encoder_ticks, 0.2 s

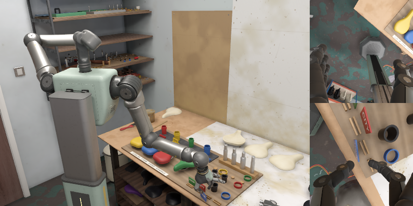R joints 14 6 115 98 4 -101 -69, 38 -639 94, 27 -7 -96, 61 -76 23, 27, tips 0 -24 145, 23 103 129, 0 22 146, -23 103 129. L joints 149 43 -128 116 -79 38 -118, 451 262 537, 0 0 -100, 0 -100 0, 126, tips 0 76 145, 23 -74 147, 0 -74 147, -23 -74 147. Torso joints 870. Base. Camera -1139 -769 1059, 88 29 -36, 29 -95 -5
2207,2122,3359,3168,2088,895,1267,27,0,-24,145,23,103,129,0,22,146,-23,103,129,3740,2541,588,3368,1147,2483,707,126,0,76,145,23,-74,147,0,-74,147,-23,-74,147,870,0,0,2048

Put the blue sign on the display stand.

2203,2122,3360,3141,2090,915,1271,19,0,-19,144,23,101,131,0,14,144,-23,101,131,3740,2541,588,3368,1147,2483,707,126,0,76,145,23,-74,147,0,-74,147,-23,-74,147,870,0,0,2048
